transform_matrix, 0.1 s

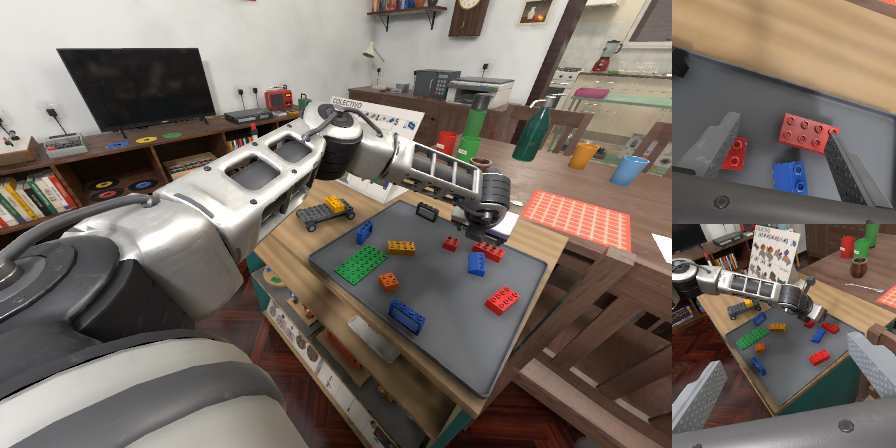R 340 -135 380, 51 77 -38, 85 -53 4, 110. L 672 156 65, 64 5 -77, 8 -100 0, 77. Base. Head 46 36. Camera 101 63 430, 56 58 -59, 72 -70 0
right matrix: 0.169 0.846 0.506 0.340 0.345 -0.531 0.774 -0.135 0.923 0.044 -0.382 0.380; gripper: 0.110
left matrix: 0.766 0.081 0.638 0.672 0.061 -0.997 0.053 0.156 0.640 -0.002 -0.768 0.065; gripper: 0.077
base: 0.000 0.000 0.000
head: 0.802 0.629

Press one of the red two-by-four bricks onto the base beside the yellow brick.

right matrix: 0.169 0.846 0.506 0.340 0.345 -0.531 0.774 -0.134 0.923 0.044 -0.382 0.381
left matrix: 0.769 0.008 0.639 0.680 0.005 -1.000 0.006 0.131 0.639 -0.001 -0.769 0.064
